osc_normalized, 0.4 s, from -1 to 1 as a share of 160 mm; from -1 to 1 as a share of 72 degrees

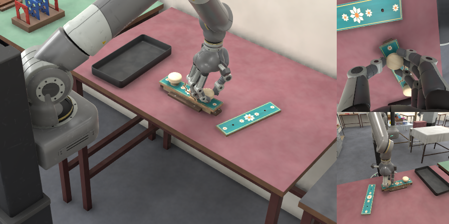R 650 -56 868, 0 0 -100, -92 40 0, 41, tips 0 -28 175, 30 17 175, 0 36 179, -30 16 175. Base. Camera -556 -960 1988, 58 52 -63, 69 -73 3

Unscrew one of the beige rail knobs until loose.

[0.003, 0.007, -0.002, 0.001, 0.003, 0.161, 0.66, 0.000, 0.000, 0.000, 0.000, 0.000, 0.000, 0.000, 0.000, 0.000, 0.000, 0.000, 0.000, 0.000, 0.000, 0.000]
